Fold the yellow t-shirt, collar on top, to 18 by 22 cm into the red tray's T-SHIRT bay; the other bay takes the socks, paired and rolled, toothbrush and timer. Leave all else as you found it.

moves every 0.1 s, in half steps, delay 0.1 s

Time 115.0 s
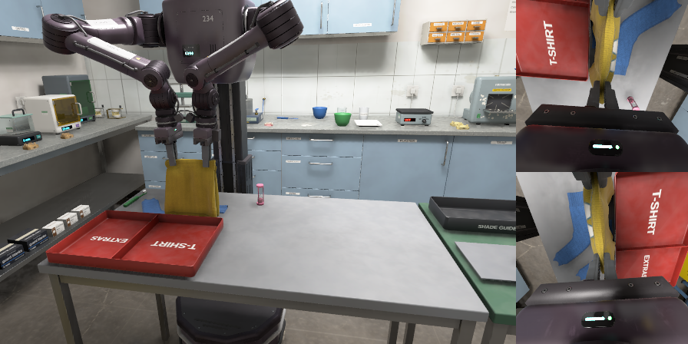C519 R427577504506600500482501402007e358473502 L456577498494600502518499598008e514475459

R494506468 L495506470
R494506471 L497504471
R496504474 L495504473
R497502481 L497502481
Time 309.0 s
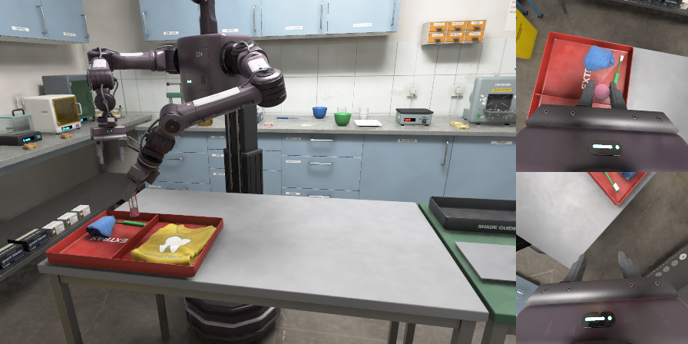C519 R362582534498600492421493440060e337492605 L396594476443582506510500599027e505515486

L485518495
L490518498
L496520498
L500524503
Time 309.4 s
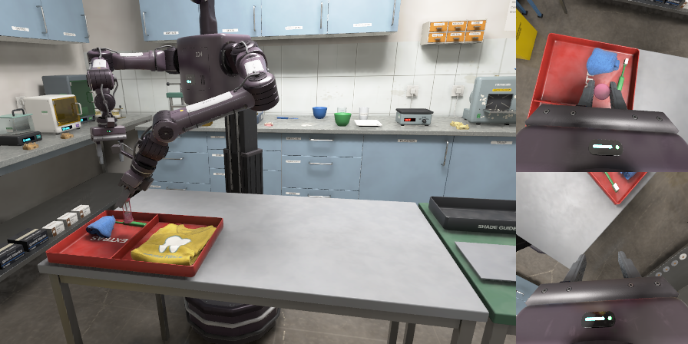C519 R362582534498600492421494440060e337492605 L392599475443582506510500599027e501517486

L503528503e486508502
L501526502e484506500
L500520500
L500514503
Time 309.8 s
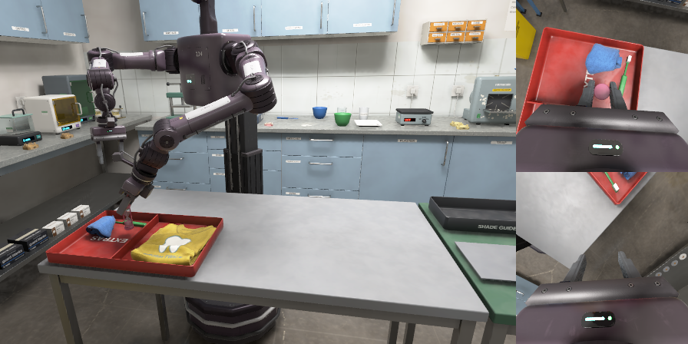C519 R362582534498600492421494440060e337492605 L392605474443582506510500599027e500519486

L501508504
hold
hold
hold
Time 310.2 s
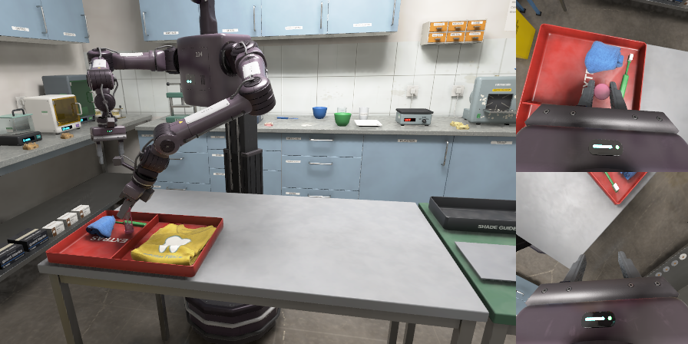C519 R362582534498600492421494440060e337492605 L392607475443582506510500599027e500519486

L501502502
L501506502
L501506502
L500506503
L501506504
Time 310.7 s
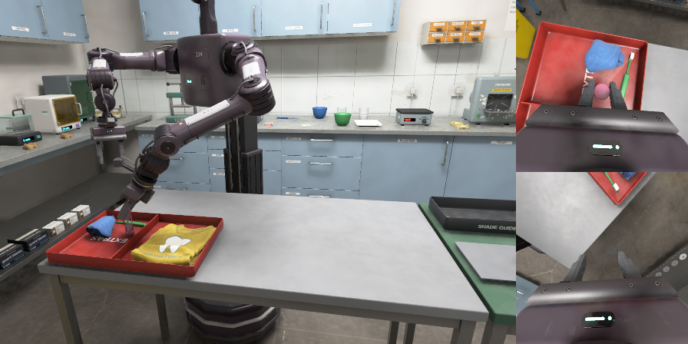C519 R362582534498600492421494440060e337492605 L392608474443582506510500599027e499520486

L501504504
L501502502
hold
hold
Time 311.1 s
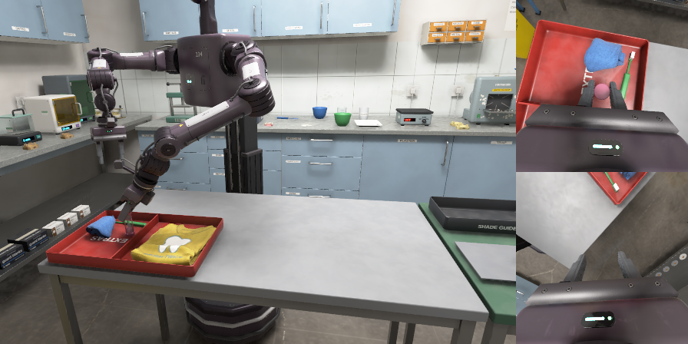C519 R362582534498600492421493440060e337491605 L392609475443582506510500599027e499520487

L501500502500500500504
hold
hold
hold
L500498503500500500506
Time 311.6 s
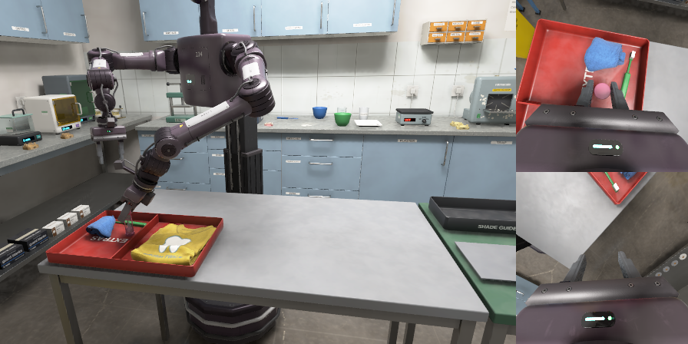C519 R362582534498600492421494440060e337492605 L392610474443582506510500599031e499521487

hold
hold
hold
L500498503500500500508
hold
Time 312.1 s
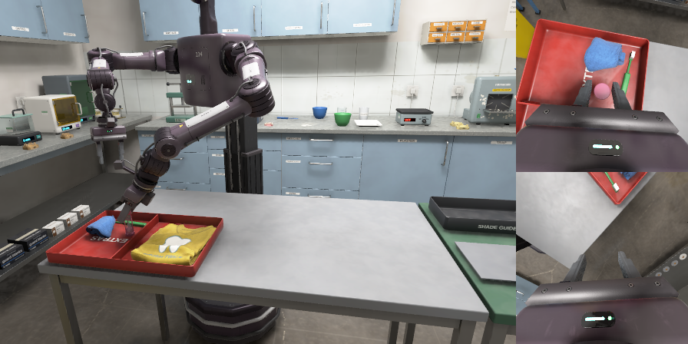C519 R362582534498600492421494440060e337492605 L392610475443582506510499599045e499521487

hold
hold
L501498502497500500507
hold
L501498502500500500500
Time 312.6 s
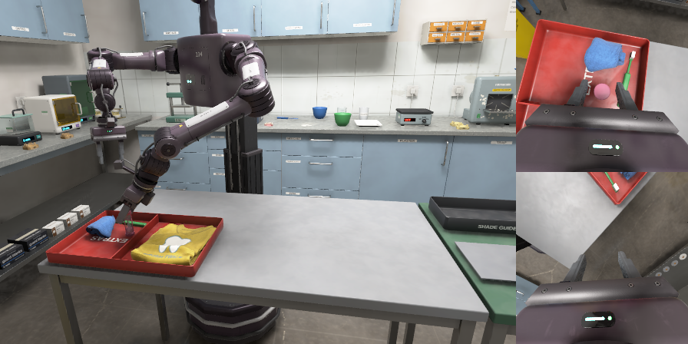C519 R362582534498600492421494440060e337492605 L392610475443582505510500599052e499521487

hold
hold
L500498503
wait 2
L504494502500500500503
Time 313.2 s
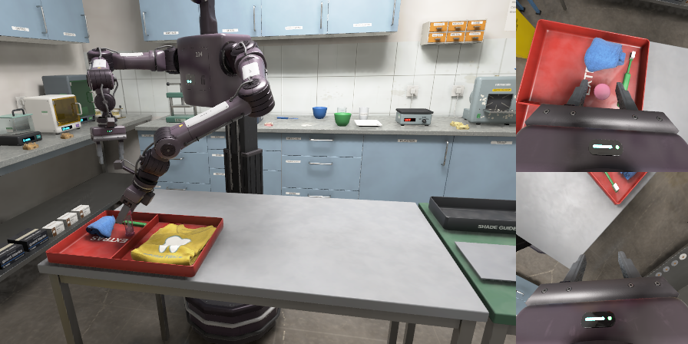C519 R362582534498600492421494440060e337492605 L392610475443582506510500599052e499521487

L507490502500500500504
L510484502
L513482502500500500506
L514480501
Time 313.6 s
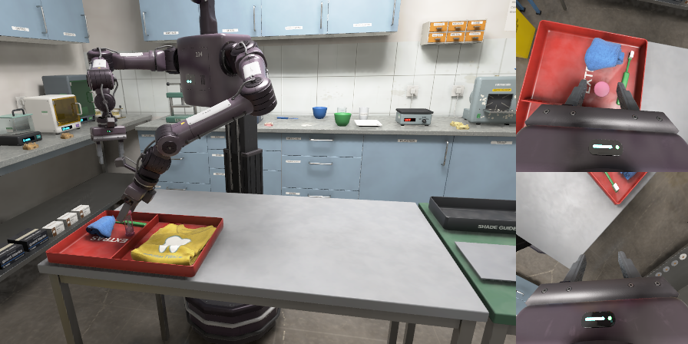C519 R362582534498600492421494440060e337492605 L394607474443582506510500600058e501519486

L514480501500500500503
L516478500
L516474500500500500503
L520470499
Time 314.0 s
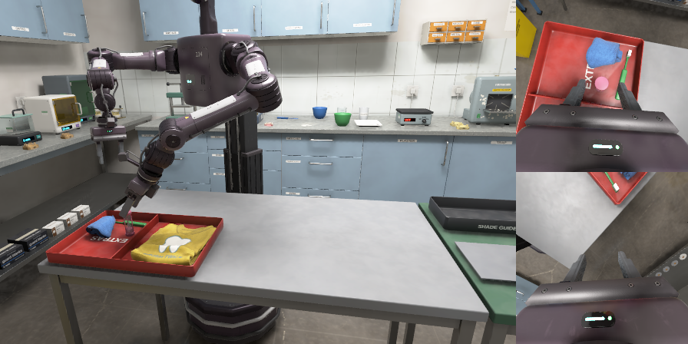C519 R362582534498600492421494440060e337492605 L398602474443582506510500600064e505517486

L521468500500500500503
L521470500
L517472501500500500503
L513480502
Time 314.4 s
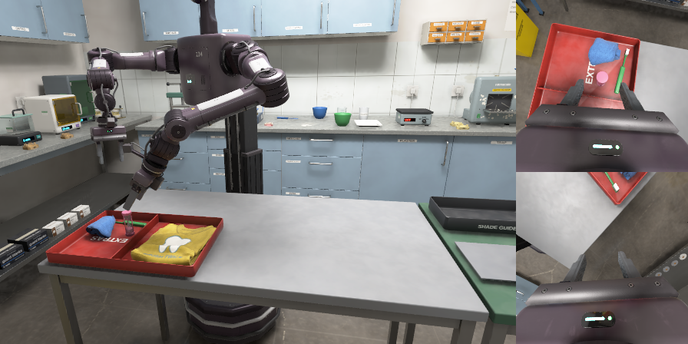C519 R362582534498600492421494440060e337492605 L402596474443582506510500600070e511513486

L508486501
L504492502
hold
hold
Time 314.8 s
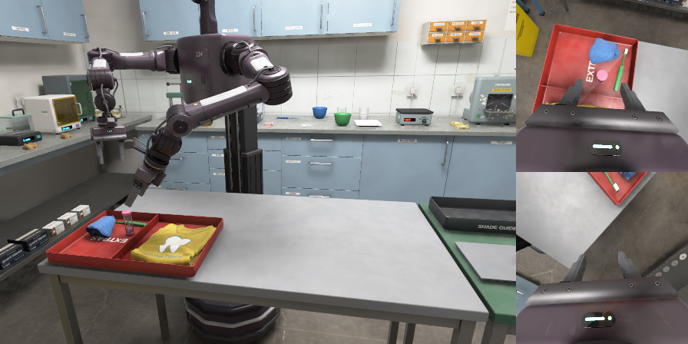C519 R362582534498600492421494440060e337492605 L403594473443582506510500600070e512513487

R500498503500500500510 L510494502499500496504
R500498503500500500520 L521488500498498491509
L530480501500496487500
R503498503497500500530 L537476500500496482513
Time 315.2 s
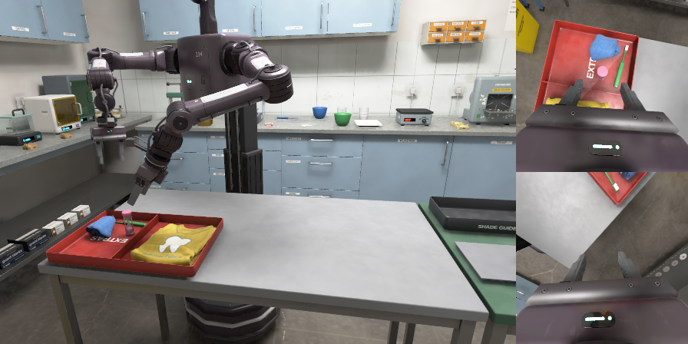C519 R362582534498600492421494440065e337491605 L407592473448585505508500600077e513511486

L541474499499496480500
R500500503500500500520 L547470497499494477505
L551468498499494474500e491474492
R500500503500500500510 L554466499498494473504
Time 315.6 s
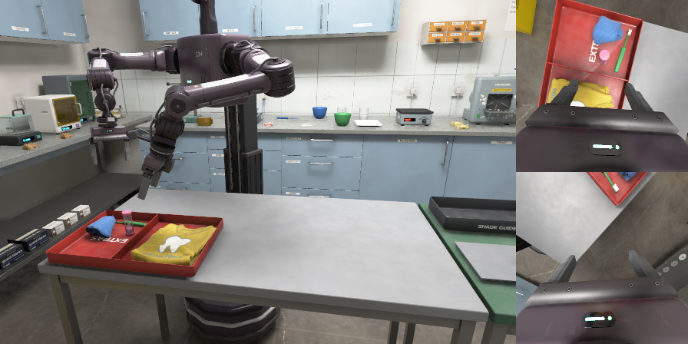C519 R362582534498600491421493440100e337492605 L417586472463593502504499600088e514505486

L557466499498492473500
L557466499499492472505
L554466499501494473500e482472492
L551468498499494474504e478460490
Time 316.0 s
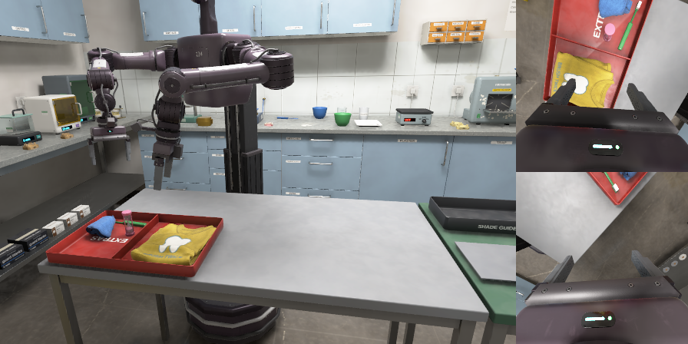C519 R362582534498600491421493440110e337491605 L430578471483599500498500600097e513500484

L548470498498494476500e479462491
L544472499499496477505e481464493
L538476502500496482500
L531480500500496484504e482454497
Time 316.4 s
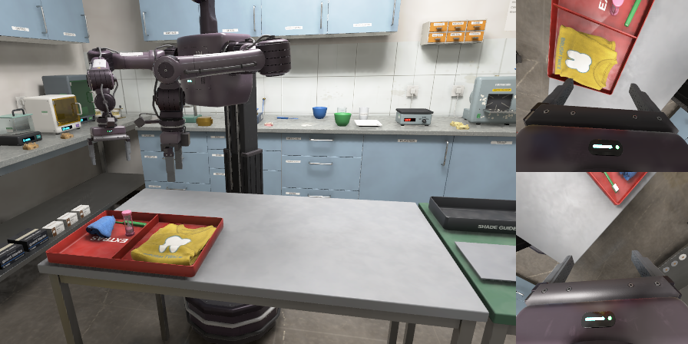C519 R362582534498600491421493440110e337491605 L440572470499600499494501600106e511492483

L523486502501496489500e485458497
L514490501499498493500e486472499
L508496503
hold
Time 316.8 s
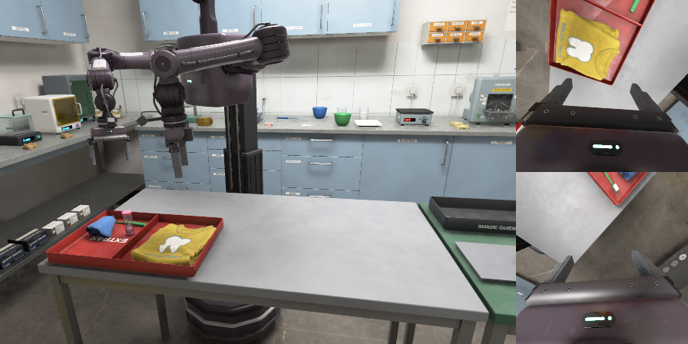C519 R362582534498600491421493440110e337492605 L443571470505600499493502600110e510485483

L501498502
hold
L501498504
L508500509500496500500
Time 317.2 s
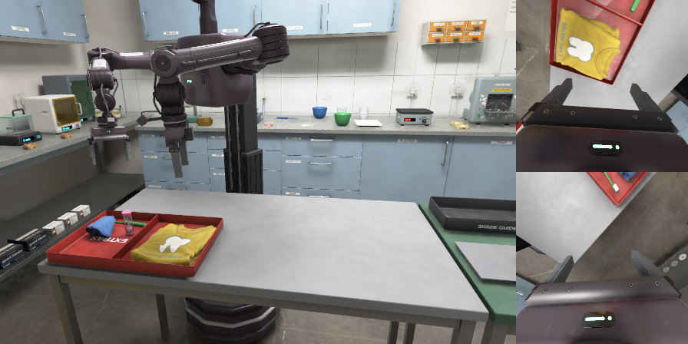C519 R362582534498600491421493440110e337491605 L443570470505600499493501600110e510485483

L516502515500490500500e513498502
L525502523500486503500e519492507
L531502527500484503500e529490509
L537504531500482503500e532492512
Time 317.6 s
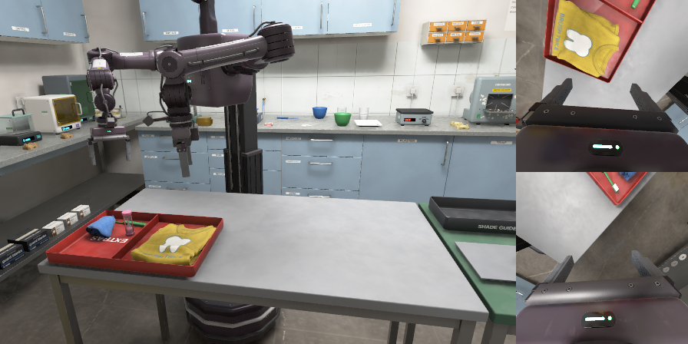C519 R362582534498600491421493440110e337491605 L448571474504600499483501599110e516484485

L540506534498480501500e536492514
R500498503 L542506537500478503500e538500517
L545506538501476502500e545508519
L545506538501476502500
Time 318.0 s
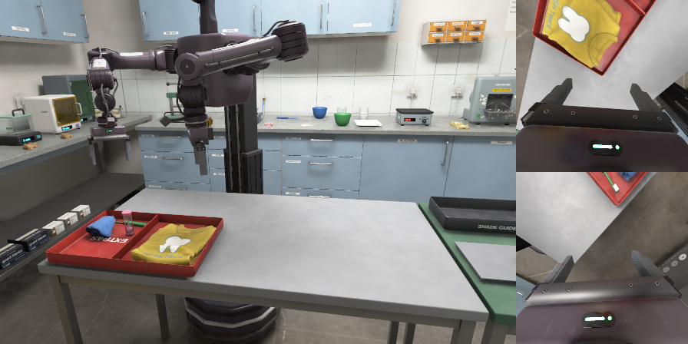C519 R362582534498600491421493440110e337491605 L458573482503600500466501594110e526484490

L542506537500478503500
L541504536500478503500
L539504533500480500500
L533504530500484500500
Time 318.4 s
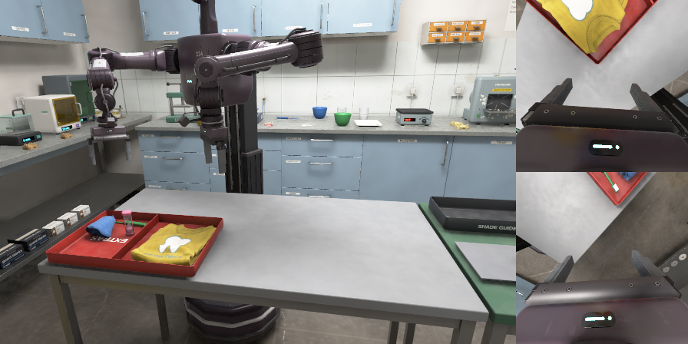C519 R362582534498600491421493440110e337492605 L467574489501600500451500587110e537489496

L526504525500486500500
L518502518500490500500
L512502511500494500500
L506500508
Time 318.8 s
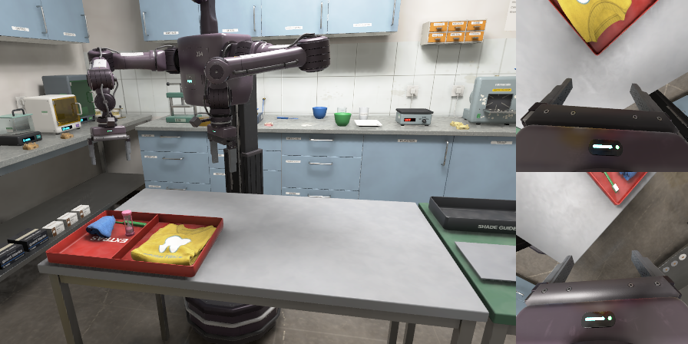C519 R362582534498600491421493440110e337492605 L471575493501600500444500583110e542492500

hold
hold
hold
hold
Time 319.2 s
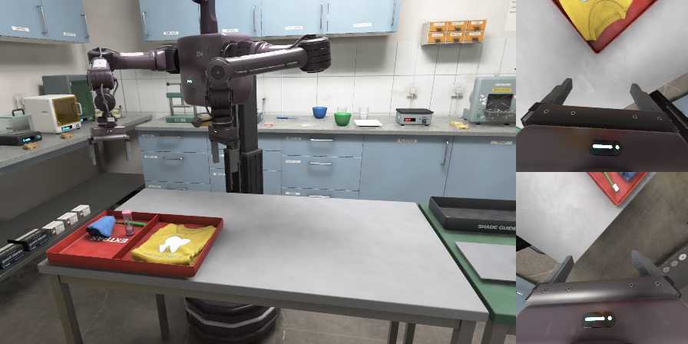C519 R362582534498600491421493440110e337492605 L472575493501600500444500583110e542492500

hold
hold
hold
hold
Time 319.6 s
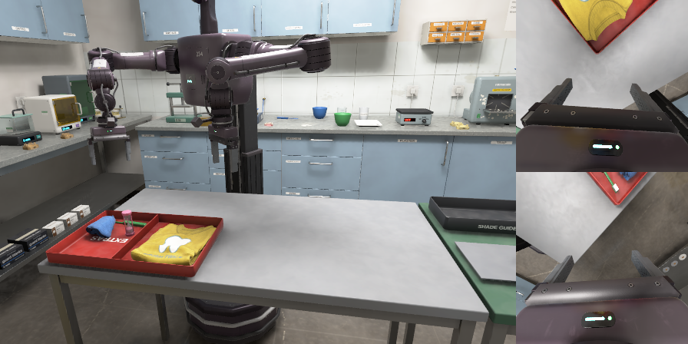C519 R362582534498600491421493440110e337492605 L472575493501600500444500583110e542492500

done
